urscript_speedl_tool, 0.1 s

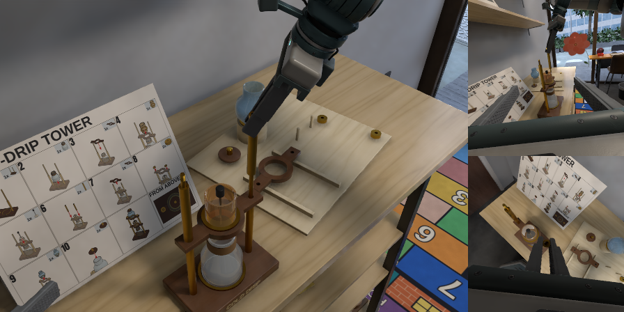R 33 460 594, -44 89 8, 20 1 98, 14. L -156 499 279, 46 10 88, 89 0 -46, 128. Camera 1611, 0 67 75, 100 -1 0

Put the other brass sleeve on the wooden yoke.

speedl(in_tool([-0.043, -0.003, 0.104, 0.00, 0.00, 0.00]), a=5) # right
rq_move(255) # right
speedl(in_tool([0.000, 0.000, 0.000, 0.00, 0.00, 0.00]), a=5) # left
rq_move(0) # left
